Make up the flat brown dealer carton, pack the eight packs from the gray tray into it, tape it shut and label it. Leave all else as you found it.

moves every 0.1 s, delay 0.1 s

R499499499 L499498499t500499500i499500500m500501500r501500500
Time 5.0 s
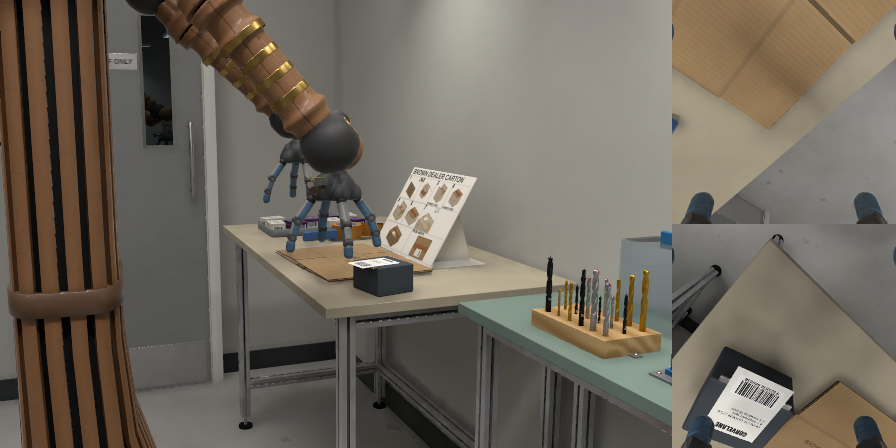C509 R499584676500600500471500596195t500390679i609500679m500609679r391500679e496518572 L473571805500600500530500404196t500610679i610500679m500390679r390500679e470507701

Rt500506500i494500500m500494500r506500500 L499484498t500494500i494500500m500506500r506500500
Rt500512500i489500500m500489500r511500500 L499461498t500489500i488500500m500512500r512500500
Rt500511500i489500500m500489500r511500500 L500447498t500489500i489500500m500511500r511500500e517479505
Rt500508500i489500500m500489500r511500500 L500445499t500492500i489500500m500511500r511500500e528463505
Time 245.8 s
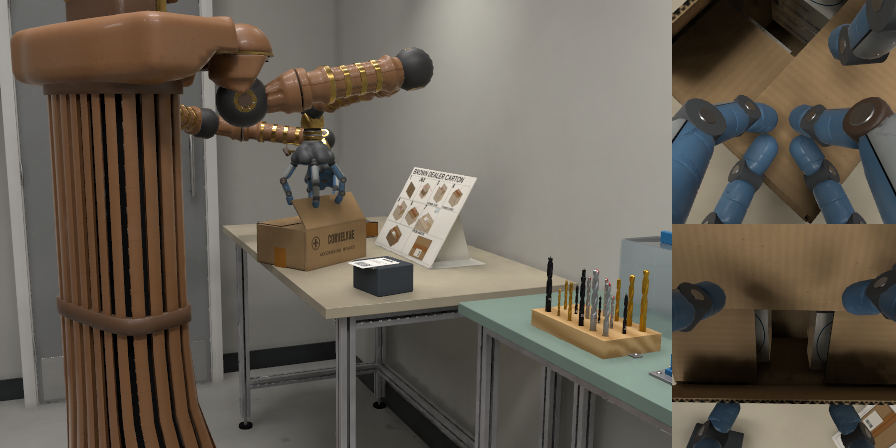C509 R482572792501600500599499511123t500430679i569500679m498573678r429501679e548478716 L490583824502576436430455445017t500519679i520500679m503483678r483503677e386514864

R495525502e501516505 L499507500r489490505
R499523500e501517503 Lm489485506r488490505
R500519499m499496501e502515500 Lm489484506r488489506
R501512498r499502500 Lm488484506
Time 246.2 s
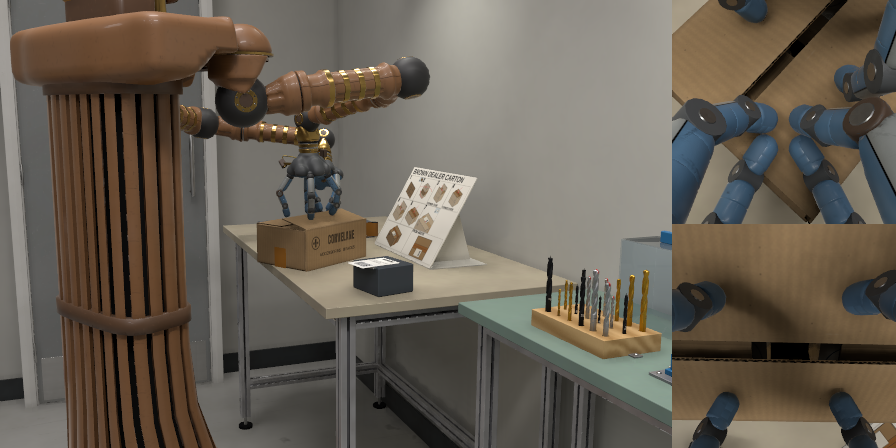C509 R480582794501600499599499511117t500430679i569500679m503567678r432497678e547483721 L490583824502576435430455445018t500519679i520500679m503482678r483502678e386514864

Rm498499501r498503500 Lm488484506r487488506
Rm497500500 Lm487484506r486488505
Rr497503500 Lr486488505
Rm496502500r497503501 L498504504501500500500t500503500i503500500m486480505r482488505
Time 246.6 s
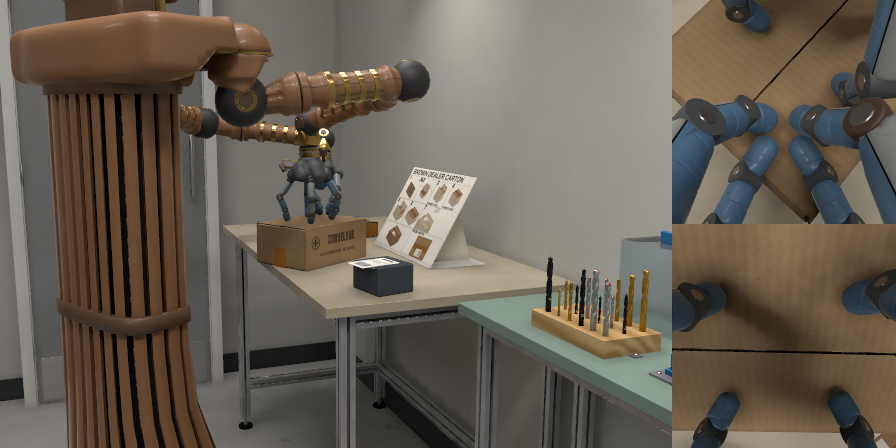C509 R480584794501600500599499511116t500430679i569500679m502566679r432498678e547485721 L490582824502576435430455445018t500519679i520500679m502481678r482502678e386514864

Ri501500500r497504501 L497491512503503499500t500509500i508500500m486473504r475487504
Rm497503501r496504501 L496480523505507497500t500514500i513500500m488466503r468489503
Rm498503501r496504501 L495480532507512496500t500514500i514500500m493469500r470494500e508478500
Rm499504501 L493484538509517495500m503490499r487503499
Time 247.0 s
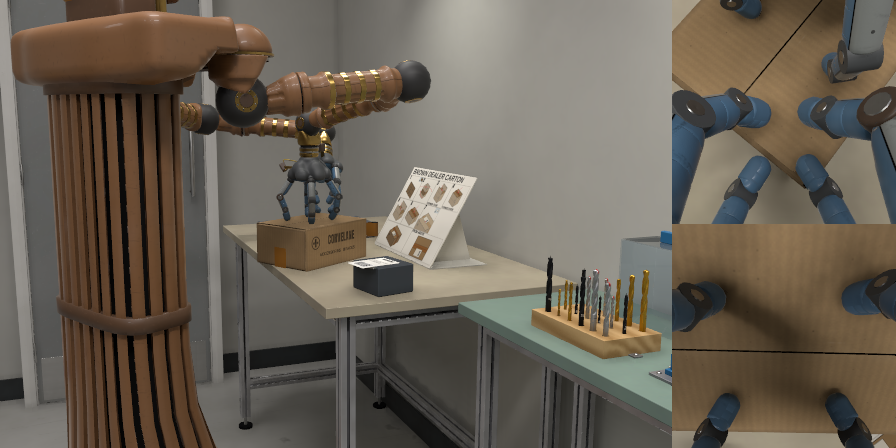C509 R480584794500600500599500511117t500430679i569500678m499567679r431500679e547485720 L489577831499580439424460448057t500531679i529500679m489455682r457490682e386511864

Ri502501501r497503501 L492492543512522494500m510509498r506509498
Rm500504500 L491502546513525494500t500501500m510515499r514509499
Rm500504500 L491510546513527494500m506512499r512506499e517490494
Ri502501501 L493516543513528495500m502507499e518492494
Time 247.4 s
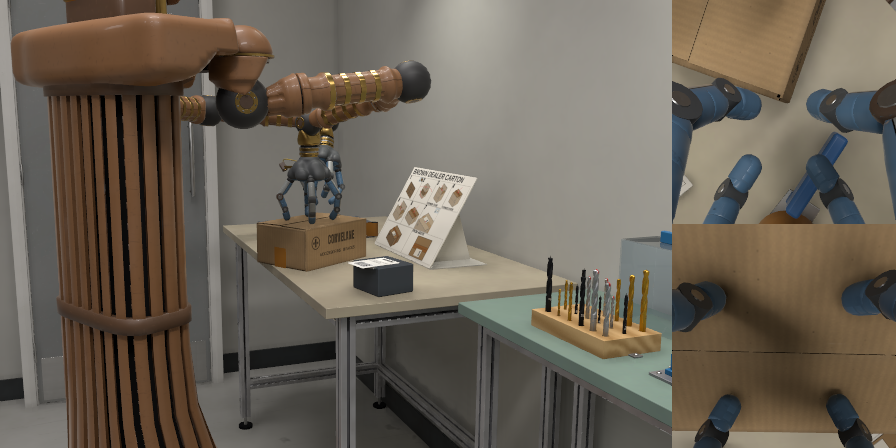C509 R480584794500600500599500511120t500431679i569500679m499570679r430501679e548485720 L486576851490589455407475472059t500537679i537500679m499459680r459498680e390503864

Ri502501501m501501500r497501501 L498519536513527497500m501503499r503501499e522497491
Ri503501501m501499500 L503520527511525499500e525502490
L510517517510522499500e527500488
Rr498501500 L511516508508517500500
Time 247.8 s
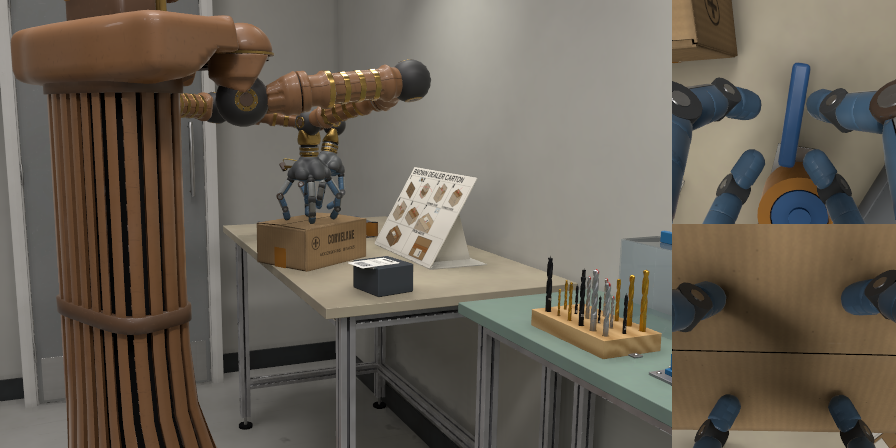C509 R480584794500600500599500511121t500431679i569500679m500571679r430501679e547484720 L486585866480595476402481506054t500537679i537500679m500463679r463500679e398501861

L507507503
Rr497501500 L501504499502502500500
L499500500
Ri503502500m500499499 L499499500
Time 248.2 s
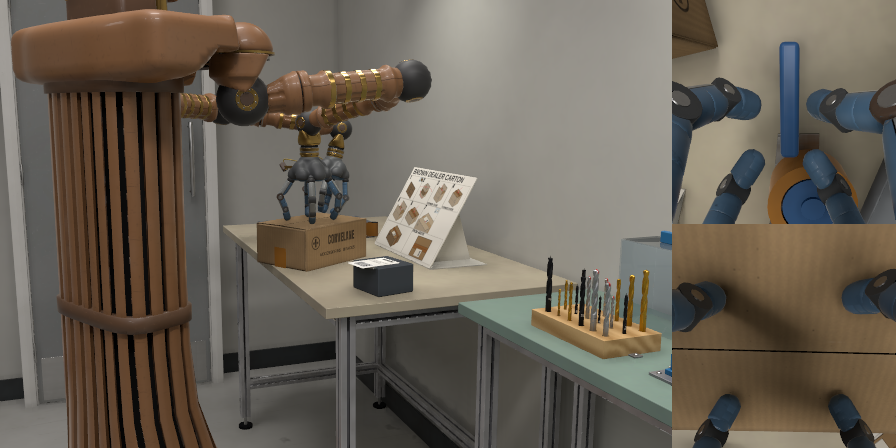C509 R480584794500600500599500511120t500431679i569499679m500571679r430500679e548484720 L488588868478596483403480516054t500537679i537500679m500463679r463500679e403502858

L499506500
Rm500499500r497500501 L498525501
L496541501e505524495
L496542501e505523494
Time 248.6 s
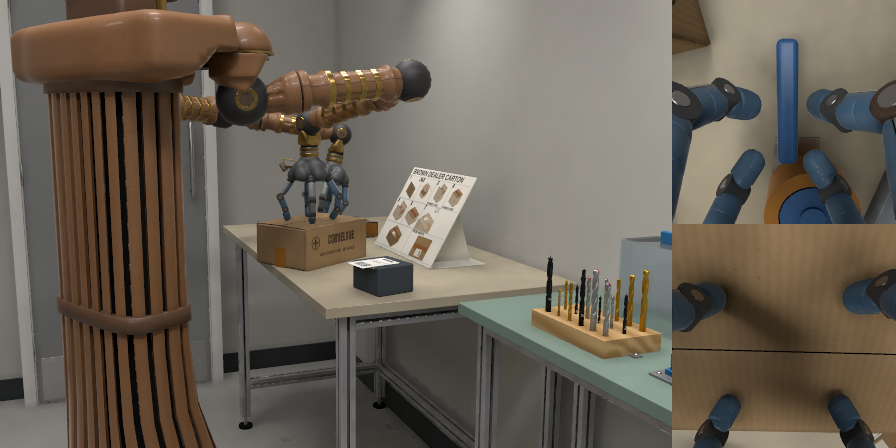C509 R480584794500600500599500512119t500431679i570500679m500569679r431501679e548485720 L488595869478596483403480516054t500537679i537500679m500463679r463500679e403505858

L497534501t500495500i496500500m500504500r504500500e506521494
R500504498 L498527500t500494500i494500500m500505500r505500500e506517494
L499521499t500494500m500505500r505500500
Rm500501500 L499510499t500494500i494500500m500505500r505500500
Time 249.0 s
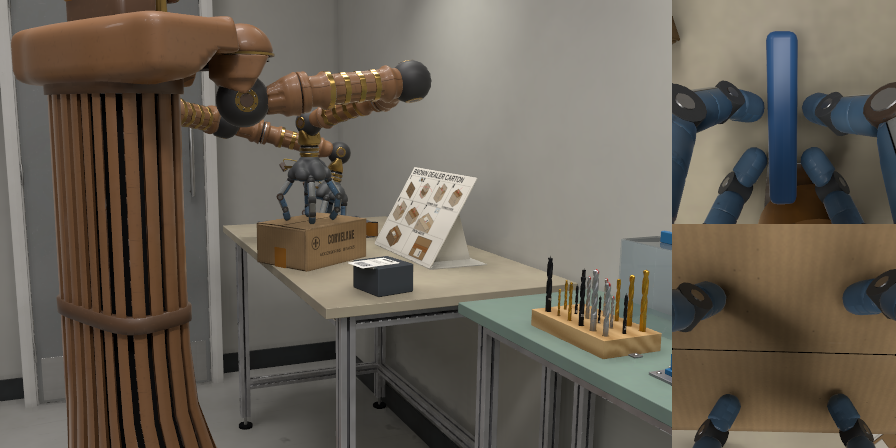C509 R480584794500600500599500512119t500431679i570500679m500569679r430501679e548485720 L487610869478596483403480516046t500532679i533500679m500467679r467501679e405513856

Ri503501501 Lt500494500i494500500m500505500r505499500
Lt500494500i494500500m500505500r505499500
Lt500494500i499500500m500505500r505500500
Rr496499500 Lt500500499m500500499r505500500
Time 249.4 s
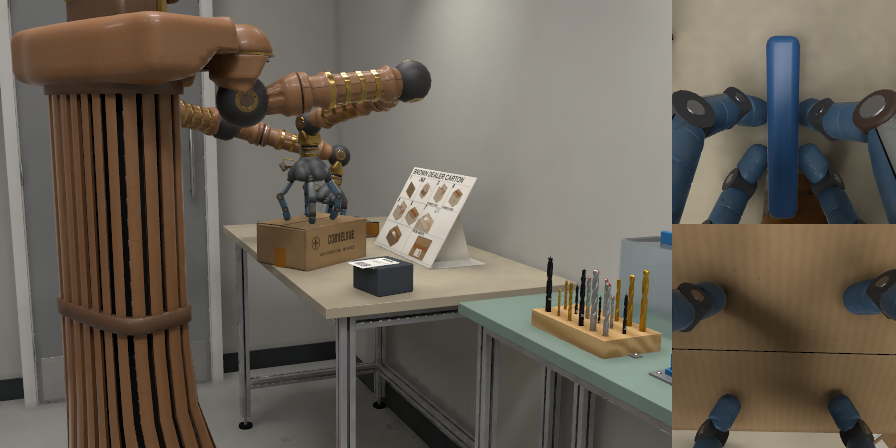C509 R480584794500600500599500512120t500431679i570500679m500570679r431501679e548485720 L487612869478596484403480516035t500526680i528499680m500471680r473500679e405515856

Lt500496498i495501498m500504498r503500499
Lt500488494i483501492m499515493r512500493
Lt500481491i473501486m499526487r522500487
Lt500479488i469501482m499530483r526499484
Li470504482m497528484r522497487
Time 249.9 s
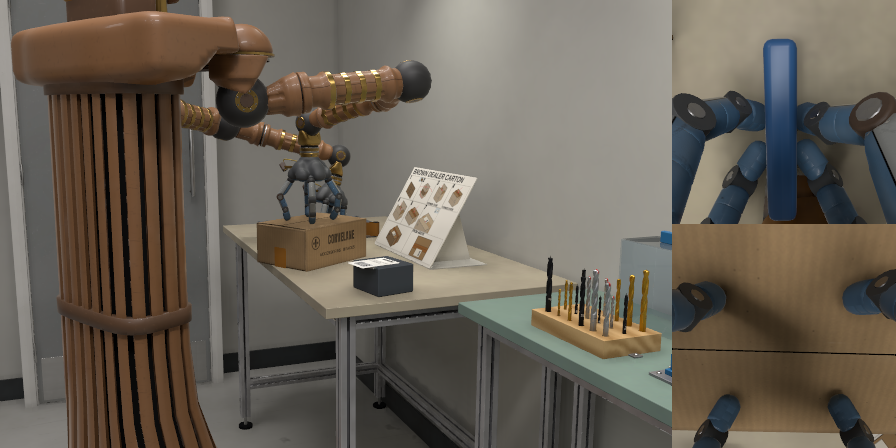C509 R480584794500600501599500512120t500431679i570500679m500570679r430500679e548485720 L487612869478596483403481516027t500522678i525497679m503475678r479503676e405515856

Li472507483r520495488
Lm495526485r519494489
Rr497499501 Li473508484
hold
L500498499i472510484m494526485r519493489
hold
Li472511483r519491488
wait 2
Rr496498501 L499481499t501482489i472513483m493526484r519490488
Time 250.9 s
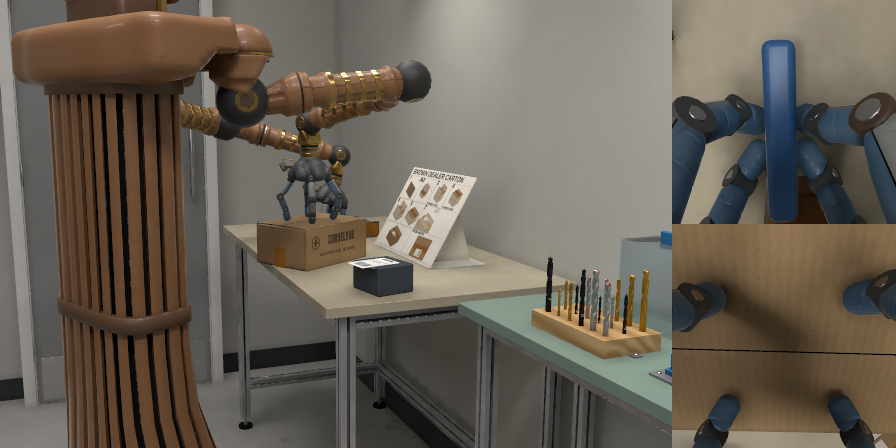C509 R480584794500600500599500512120t500431679i570500679m500570679r430500679e548485720 L487612869478596483403481516026t500521678i524496678m503476678r480503676e405515856

L497464497500499499500
L492458492499499498500e484478510
L485460485497500496500t501483490i473515484m492527484r520489488e475479514
L479463479495500493500e461485518
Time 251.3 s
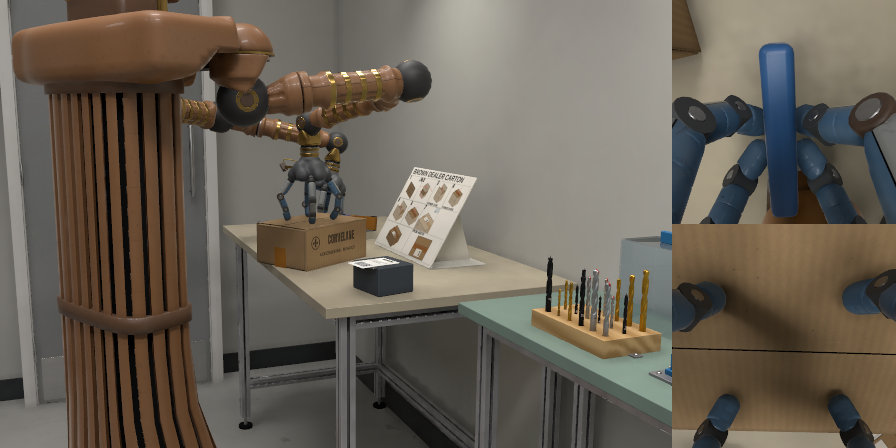C509 R480584794500600500599500512120t500431679i570500679m500570679r430500679e548485720 L485598866480596482403482516026t500521677i523495678m503476678r479502676e400509859

L473468473494500491500t501483490i473517483r521488487e451492518
Rr496499501 L468472468492500489500e442500517
Ri503501501 L465476465489499487500e435507514
L462482462488499486500t501482490i473519483m491526484r521486487e432515510
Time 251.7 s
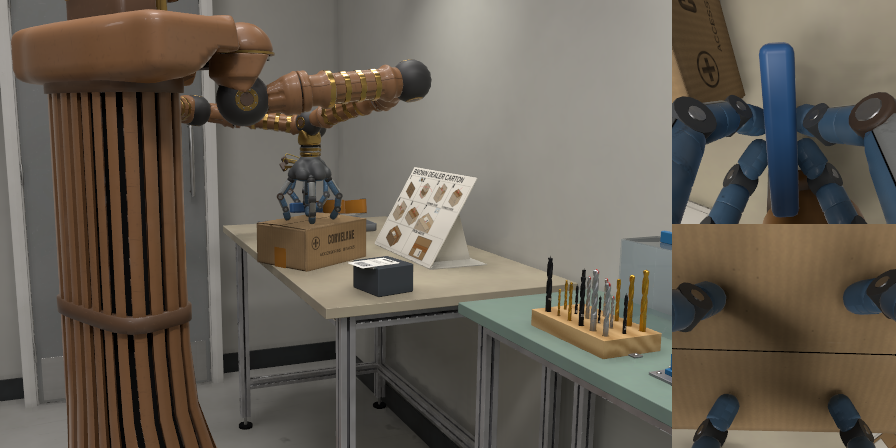C509 R480584794500600500599500512120t500431679i570501679m500570679r430500679e548484720 L473585854493596472401498517025t500521678i523495677m503476678r479502677e378503867

L463483462489500485500t501482490e431521504
Rr497499500 L462490461489500485500t501482490m491526484r522485486e432529498
L462494460489500484500t501482490i474519484r522484486e432532492
Ri503500500 L462500459489500484500t501482490e432539485
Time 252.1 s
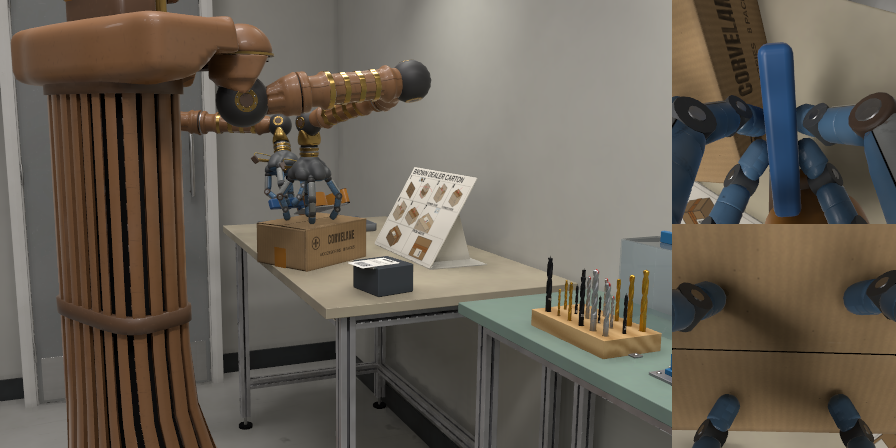C509 R480583794500600500599500512120t500431679i570501679m500570679r430500679e548485720 L457580837513589457403521515025t500521678i523495677m502476678r478503677e348511870

Rr498499500 L462503459490499484500t501482490m491526484r522483485e434543478
L461506459490499484500t501482490e434546470
L461507458490499484500t501482490e435549461
Ri503499500 L462509458491499484500t501482490e437537458
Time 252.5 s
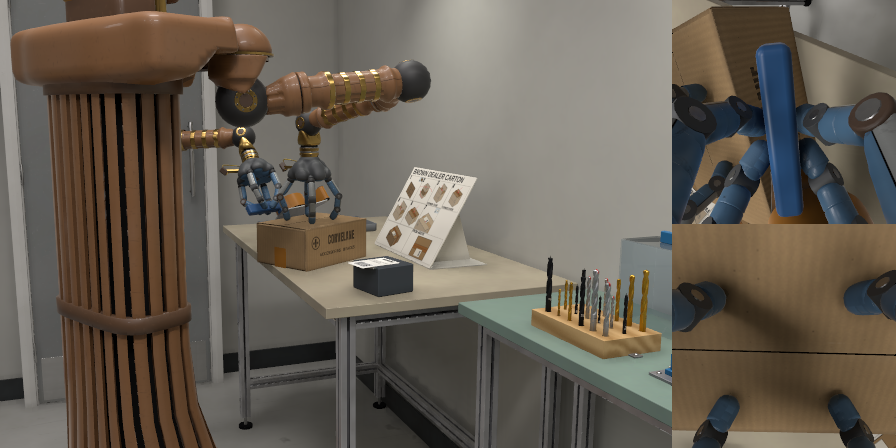C509 R480584794500600500599500512120t500431679i570501679m500570679r429500679e548485720 L441582819533576444411544508025t500521678i522495677m501477678r478503677e317528861

L463511459491499484500t502482490m491525484r523482485e439518459
L463513459492499485500t502482489e442507459
Rr499498501 L464514460493499486500t502482489e447501459
Ri502499501 L468513463494499488500t502482489e455506458
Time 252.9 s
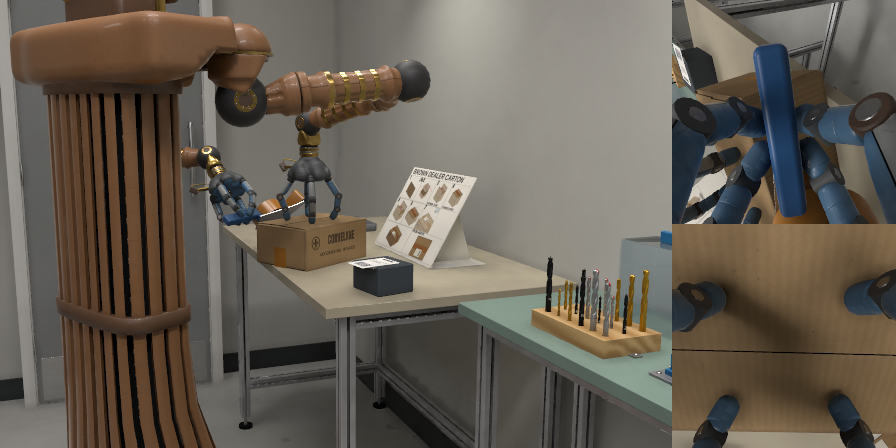C509 R480584794500600500599500512120t500431679i570501678m500570679r429500679e548485720 L425587801549559436423563499025t500522678i522494677m500477677r478504677e289538842

L472512468496499490500t502482489r524481484e464513456
Ri502498501 L478509475498500494500t501482490i476520485
L484505482500501497500t501482490
Rr499498501 L492502490t501482490
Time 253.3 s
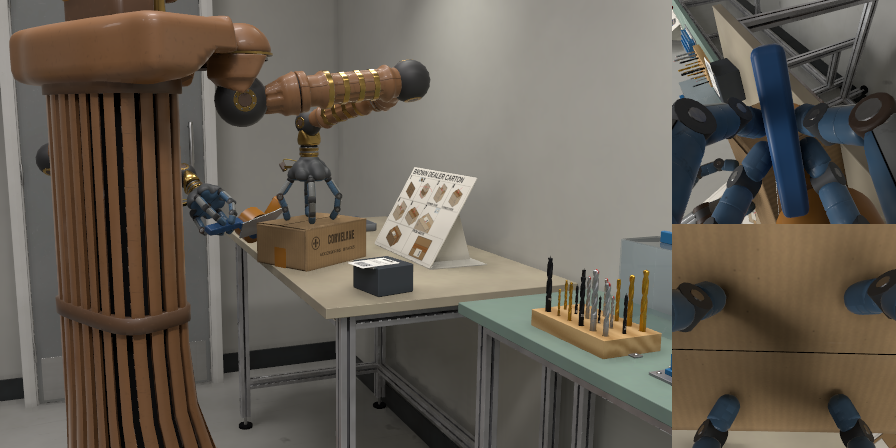C509 R480584794500600500599499512120t500431679i570501679m500570679r430500679e548485720 L414591789557549434430572493025t500521678i522494677m500477677r478505677e273542824

L498500496501500499500t501482490
Ri501498501 Lt501482489
L500499499t501482489
L500499499502501499500t501482489m493524485
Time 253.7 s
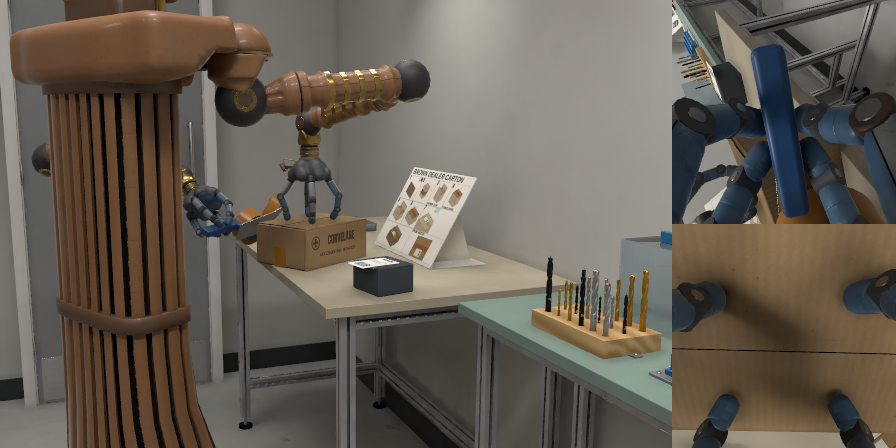C509 R480584794500600500599500511120t500431679i570500679m500570679r429500679e548485720 L413592788557548433431572493025t500521678i522494677m500477677r478505677e270542821

Rr500499500 Lt501482490
R500504498 Lt501482490
R501504499 Lt501482490 B499500500
R502504500 Lt501482489 B498500500
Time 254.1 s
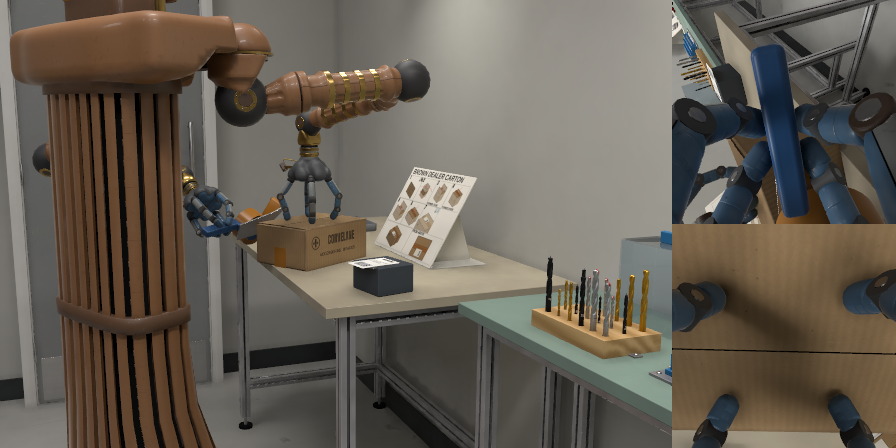C509 R480584794500600500599499511120t500431679i570500679m500570679r429500679e548485720 L413592788556549433431572494025t500521678i522494677m500477677r478505677e271542821

R502504500i502499500 Lt501481489 B496500500
R503504501r501500500 Lt501481489 B495501500
R504504502r502500500 Lt501482489 B494501499
R505504503 Lt501482489 B493501499
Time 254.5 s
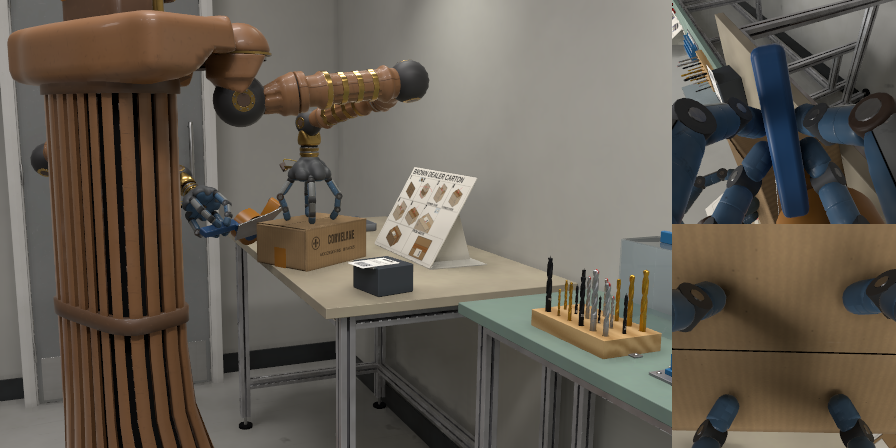C509 R480584794500600500599500511120t500431679i570500679m500570679r429500679e546485719 L411592786556549433431572494025t500521678i522494677m500477677r478505677e270542820

R506504503 Lt501481489 B492501500
R507504504 B491501500
R508504505 B490501500
R508504506 B489501499
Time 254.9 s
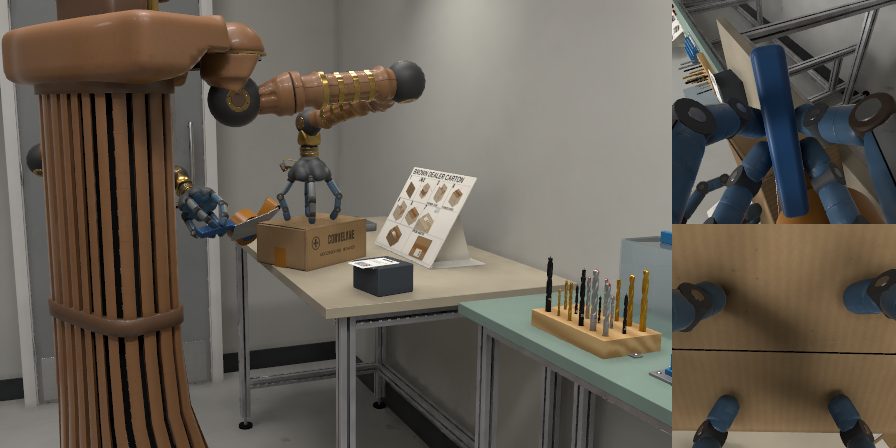C509 R480584794500600500599500511120t500431679i570500679m500570679r429500679e544486716 L409592784556549433431572494025t500521678i522494677m500477677r478505677e267542818

R509504507r502499500 B488502499
R510504507 B487502500
R510504507e500502501 B486502500
R510504508r503500501e499501503 B486502499
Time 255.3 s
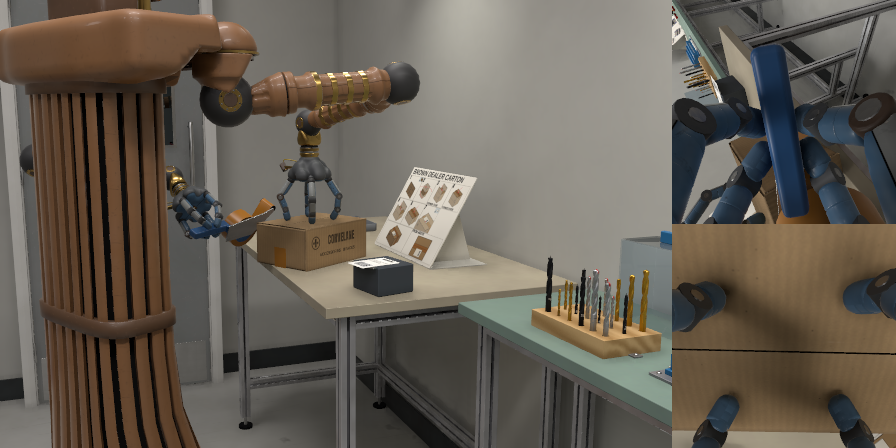C509 R480584794500600500599500511120t500431679i570500679m500570679r429500679e540487713 L405592780556549433431572494025t500521678i522494677m500477677r478505677e263542815

R510504508m500499500 B485502499
R511504509 B485501500
R511504509 B484502500
R512504509i500499501 B484502499
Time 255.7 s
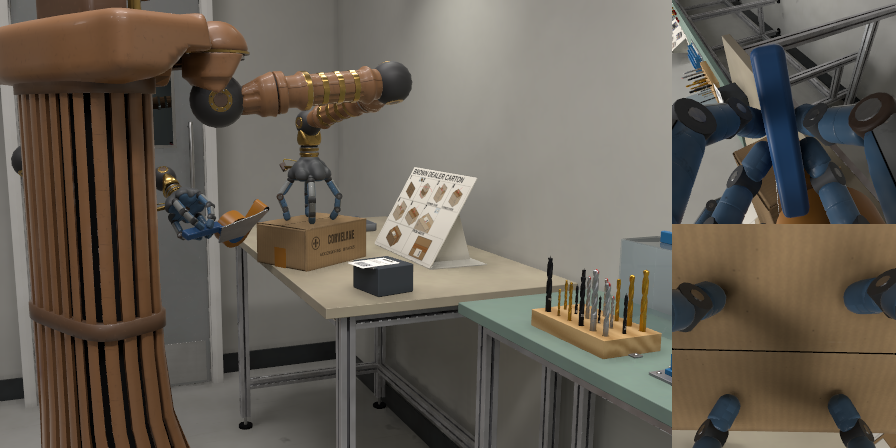C509 R480584794500600500599500511119t500431679i570500679m500570679r430500679e535486709 L400592776556549433431572494025t500521678i522494677m500477677r478505677e259542811

R512504510r503499500 B484502499
R512504510 B484502500
R512504510e498502505 B483502499
R512504509 B483502499
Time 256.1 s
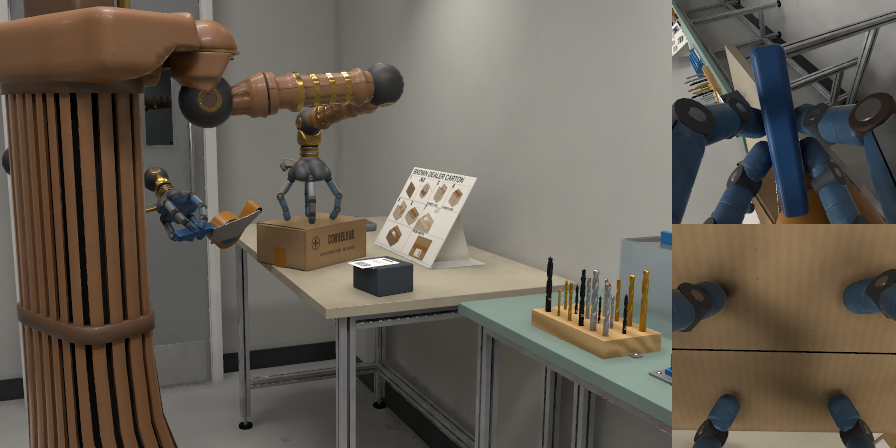C509 R480584794500600500599500511119t500431679i570500679m500570679r430500679e529488705 L395592771556549433431572494025t500521678i522494677m500477677r478505677e254542806

R512504509 B483502499
R512504509500499500500 L500498499502500498500 B484502500
R512504509i499499500r502498500 Lt501481489m494524485r525481483 B484502500
R511504509500500500500i498499500 B484502499
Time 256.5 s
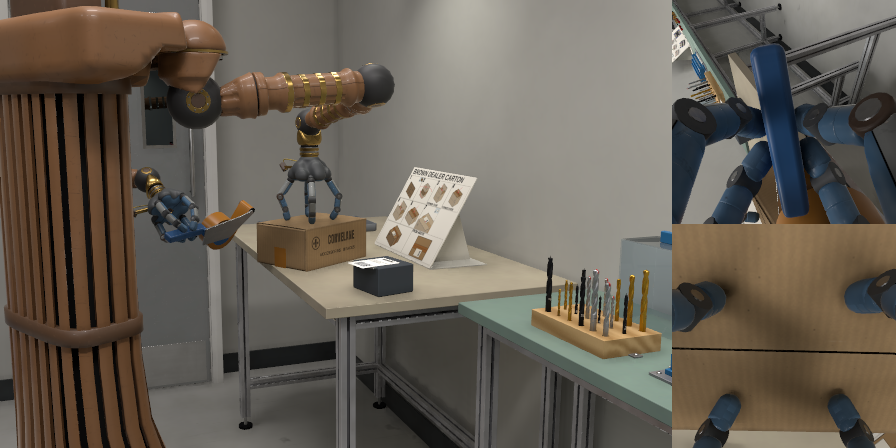C509 R480584794500600500599500511119t500431679i571501679m500569679r431500679e523488702 L389592766556549433431573495025t500521678i522494677m500477677r478505677e248542801

R510504509r501499500 B484502499
R510504508i498499500m500501500e497504508 B485502500
R510504507e498502505 B486502500
R509504506i498498500r501498500e498504505 B487502499
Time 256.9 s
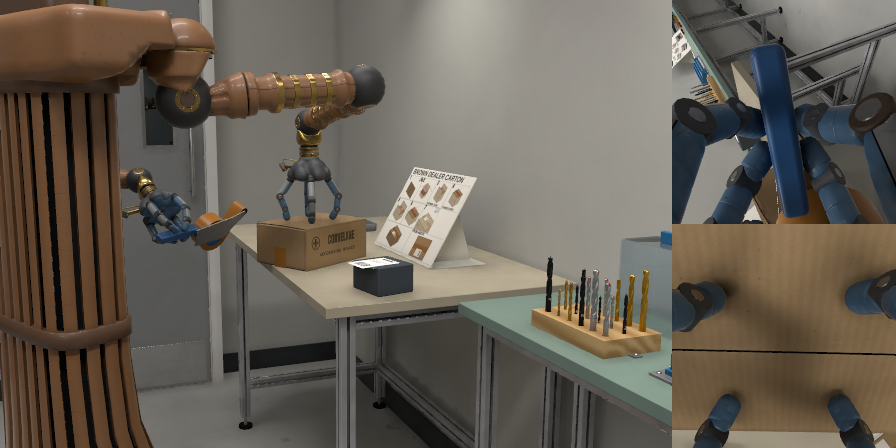C509 R480583794500600500599500511119t500431679i571501679m500570679r431500679e517489699 L384592761556548433431573495025t500521678i522494677m500477677r478505677e243542796

R509505506e498506505 B487502499
R509504506i497498500e498506505 B488501499
R507504505i497498500e498506505 B489501500
R507504504r500498501e498506505 B490501500
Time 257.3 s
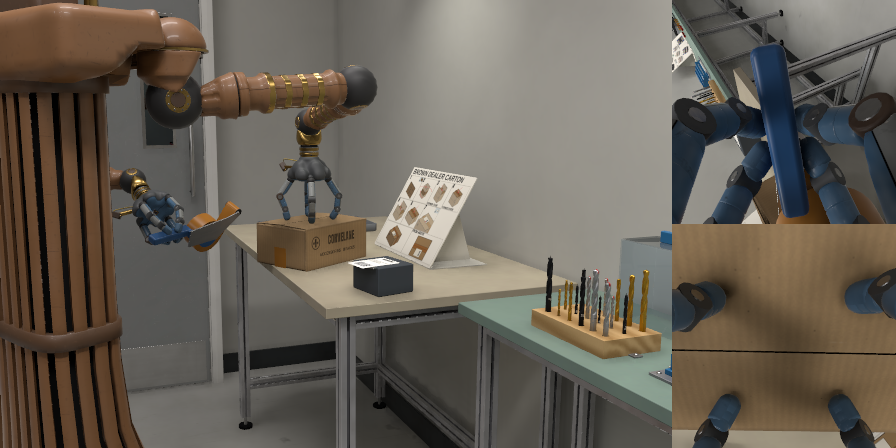C509 R480583793500600500599500511120t500431679i571500679m500570679r431500678e512490696 L380592757556548433431573495025t500521678i522494677m500477677r478505677e239542793

R506505503i496498500e498505505 B491501500
R505505502e498505505 B492501499
R504505502e498503504 B493501499
R504505501e498505505 B494501500
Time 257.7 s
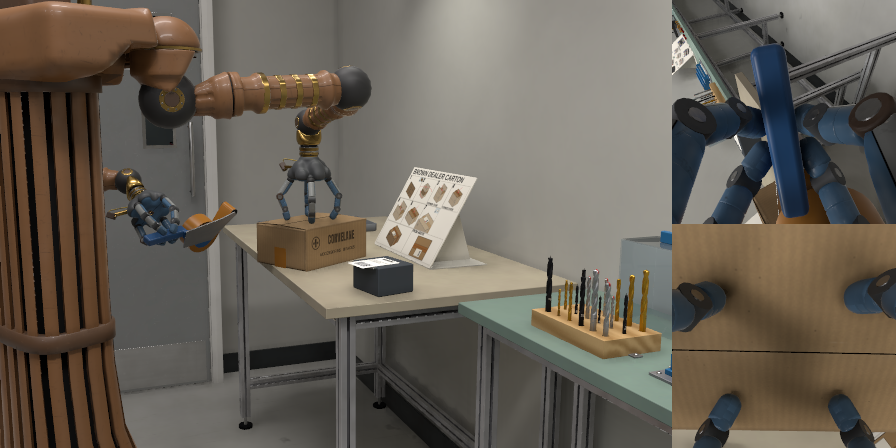C509 R480584793500600500599500511120t500431679i571500679m500570679r432500679e508490695 L378592755556548433431573495025t500521678i522494677m500477677r478505677e236542790

R503504500r499498500 B495501500
R502504499
Rr498497500 B498500500
R501504498i496498501
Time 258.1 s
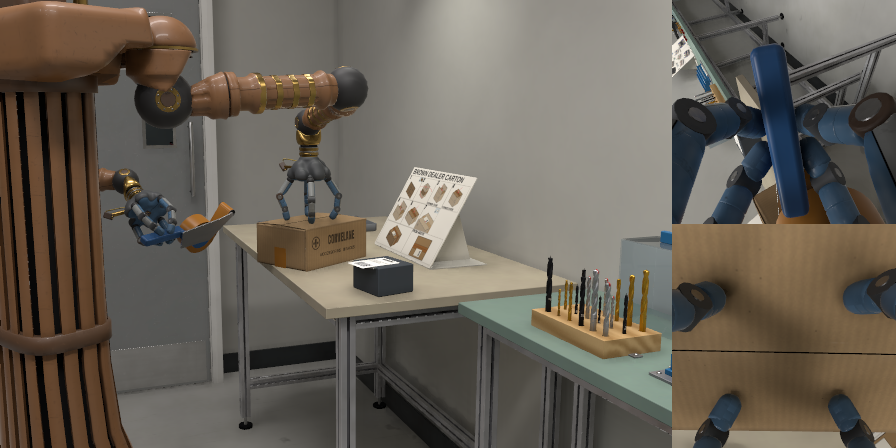C509 R480583793500600500599500511120t500431679i570500679m500570679r431500679e506490695 L376592754556548433431573495025t500521678i522494677m500477677r478505677e235542789

Rr498497501
Ri497499501
hold
Ri497499500r498498501
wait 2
R500499498500500500500i498499500 L515514488499501494500
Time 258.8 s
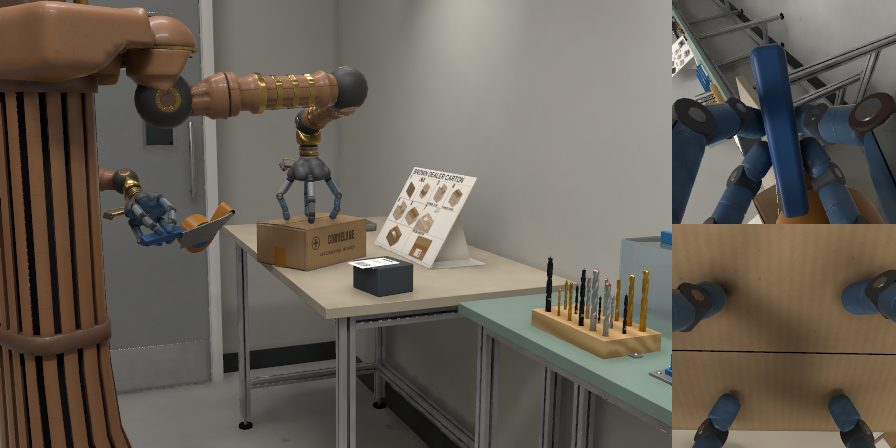C509 R480583794500600500599500511120t500431679i569500679m500570679r431500679e506490694 L376592753556548433431573495025t500521678i522494677m500477677r478505677e234542789

L530529477497502489500
Rr498498500 L536534473496502487500e530547495
L536534474496501487500e531539498
Ri499500500 L536533473497501487500e532543489
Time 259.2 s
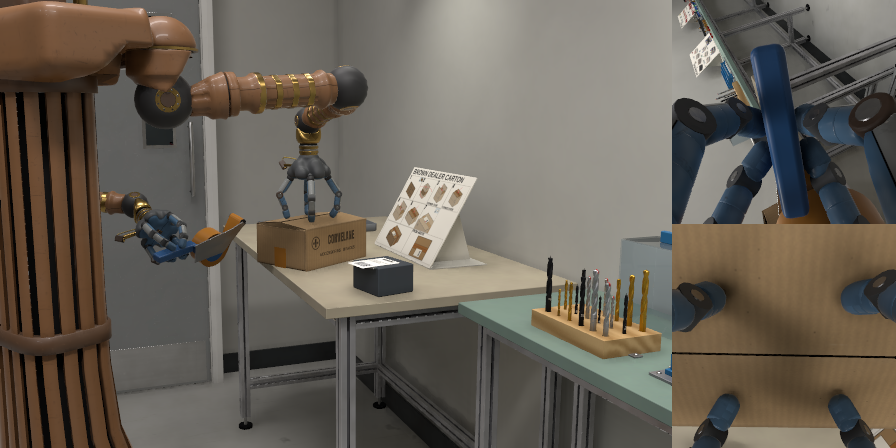C509 R480582794501600501599499511120t500431679i569499679m500570679r430500679e506490694 L389604744560535428443581492024t500521678i522494677m500477677r478505677e242557786

L537530473497501487500e533548478
Rr499499500 L539526472497500487500e537542484
Ri500501500 L540522472498500488500e538534491
Rr499499500 L537518474499500490500e536531489
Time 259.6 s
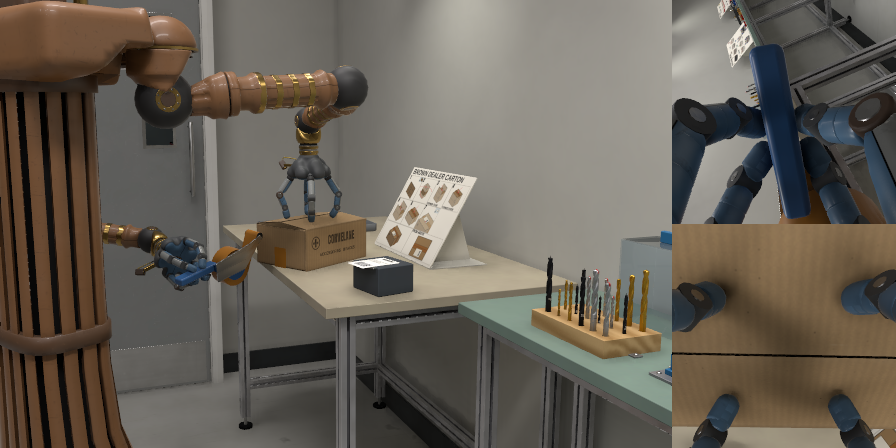C509 R480582794501600501599499511120t500431679i569499679m500570679r430500679e506490694 L405616733564518425459590486024t500521678i522494677m499478677r478505677e257577780

L533513477499500492500
L525508482500500495500
Ri500501500r500499500 L517505487501499497500
L509502494
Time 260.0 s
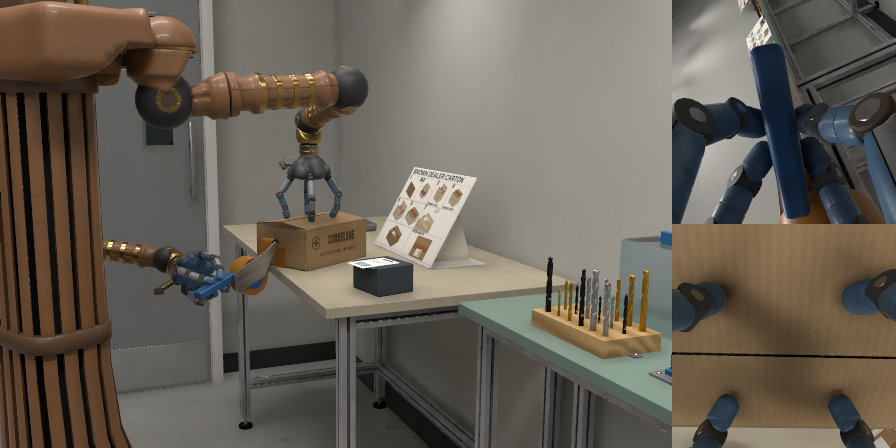C509 R480582794500600501599500511120t500431679i569499679m500570679r430499679e506490695 L419622724565509424467593483024t500521678i522494677m499478677r478505677e271589774

hold
hold
hold
R502507500500502500500m500499500r500500501 L504500505501501500500
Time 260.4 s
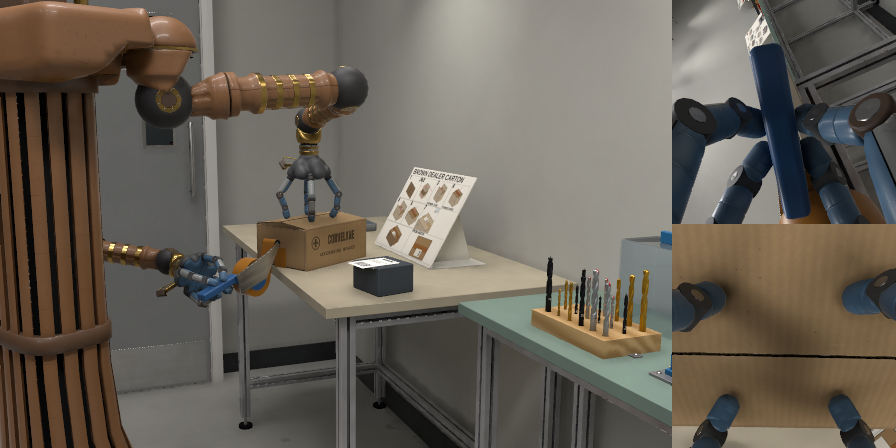C509 R480582794500600500599500511120t500431679i569499679m500570679r430500678e506490694 L420622723566509425468593483024t500521678i522494677m499478677r478505677e273590773

R504511502500503500500 L509502509501502501500
R504511502i501502501 L509503509499501503500
R503509501500502500500i502503501 L507503508497500504500
R502508500 L504503506495500505500
